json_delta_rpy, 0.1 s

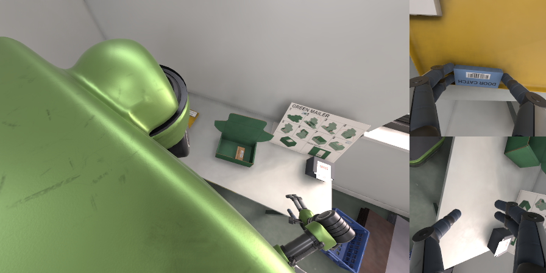R 428 -199 122, 33 48 -82, 47 67 58, 60, tips 0 -39 145, 12 38 147, -12 38 146. L 288 727 22, -5 14 -99, -92 -40 -1, 83, tips 0 51 145, 12 -49 147, -12 -49 147. Base. Head 52 62. Camera 72 53 899, 29 37 -88, 79 -61 0

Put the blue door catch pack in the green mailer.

{"left": {"position": {"x": 0.1, "y": 0.1, "z": 12.9}, "rotation": {"roll": 0.0, "pitch": -0.2, "yaw": -0.5}, "grip": 0.52, "thumb": {"thumb_x": 0.0, "thumb_y": -4.0, "thumb_z": 0.0}, "index": {"index_x": 0.0, "index_y": 2.0, "index_z": 0.0}, "middle": {"middle_x": 0.0, "middle_y": 3.1, "middle_z": 0.0}}}
